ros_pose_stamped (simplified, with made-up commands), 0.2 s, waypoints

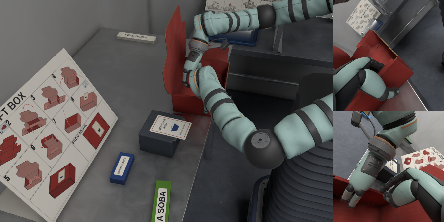R 535 52 914, -5 8 -100, 35 94 6, 0, tips 11 39 100, 22 43 106, 2 41 105. L 476 70 840, 1 4 -100, -7 100 4, 22, tips 13 -22 104, 18 -57 106, 3 -56 105. Base. Camera 366 887 1556, 22 -71 -67, -96 -29 -1
right_pose: {position: {x: 0.5349, y: 0.0515, z: 0.9140}, orientation: {x: -0.175, y: -0.983, z: -0.035, w: 0.034}}
right_gripper: {position: 0.0000}
right_thumb: {thumb_x: 0.0114, thumb_y: 0.0388, thumb_z: 0.1005}
right_index: {index_x: 0.0215, index_y: 0.0427, index_z: 0.1055}
right_middle: {middle_x: 0.0022, middle_y: 0.0413, middle_z: 0.1049}
left_pose: {position: {x: 0.4760, y: 0.0704, z: 0.8399}, orientation: {x: -0.033, y: 0.999, z: 0.020, w: 0.008}}
left_gripper: {position: 0.0218}
left_thumb: {thumb_x: 0.0125, thumb_y: -0.0222, thumb_z: 0.1043}
left_index: {index_x: 0.0178, index_y: -0.0568, index_z: 0.1056}
left_middle: {middle_x: 0.0035, middle_y: -0.0564, middle_z: 0.1051}
base: {forward: 0.0000, left: 0.0000, turn_left: 0.000}

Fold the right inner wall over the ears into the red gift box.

right_pose: {position: {x: 0.5329, y: 0.0206, z: 0.9263}, orientation: {x: -0.231, y: -0.971, z: -0.046, w: 0.045}}
right_gripper: {position: 0.0686}
right_thumb: {thumb_x: 0.0084, thumb_y: -0.0060, thumb_z: 0.1024}
right_index: {index_x: 0.0227, index_y: 0.0828, index_z: 0.1063}
right_middle: {middle_x: 0.0001, middle_y: 0.0829, middle_z: 0.1073}
left_pose: {position: {x: 0.4759, y: 0.0702, z: 0.8399}, orientation: {x: -0.033, y: 0.999, z: 0.020, w: 0.008}}
left_gripper: {position: 0.0220}
left_thumb: {thumb_x: 0.0123, thumb_y: -0.0221, thumb_z: 0.1042}
left_index: {index_x: 0.0178, index_y: -0.0567, index_z: 0.1056}
left_middle: {middle_x: 0.0035, middle_y: -0.0564, middle_z: 0.1049}
